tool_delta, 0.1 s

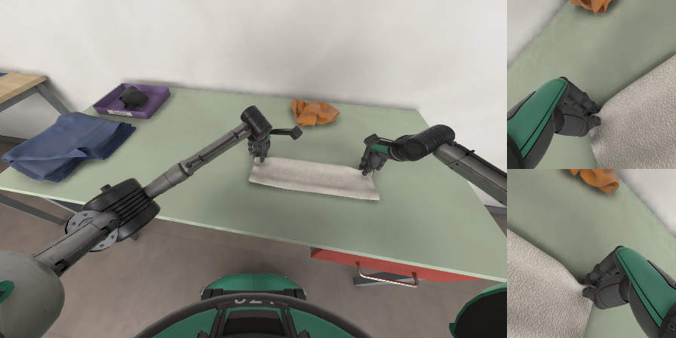R 382 467 351, -3 99 -14, 16 14 98, 0, tips 14 36 124, 22 49 125, 2 50 126, -12 47 122, -28 49 109. L 33 466 406, -3 99 -15, -17 -15 -97, 0, tips 16 -39 125, 21 -54 126, 2 -50 126, -13 -47 122, -28 -49 109. Base. Head 0 46. Camera 1289, 0 80 60, 100 0 0

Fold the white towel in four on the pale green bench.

R500498496t508545474i496474486m504486493r500500500l500500500 L500502495500500500501t506455472i498527486m503514492r500500500l500500500 B500500500
